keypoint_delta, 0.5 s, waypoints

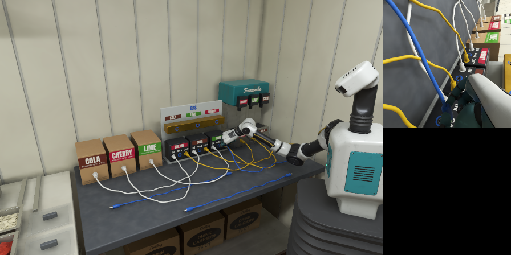R 217 667 1452, -18 74 65, -91 13 -40, 4, tips 18 33 106, 18 59 109, 6 45 63, -10 43 56, -22 42 51. Base. Camera 753, 0 35 94, 100 0 0

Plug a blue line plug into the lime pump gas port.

R494536525484503492494501494t502518490i504483488m500499501r500500499l501499501 B500500500
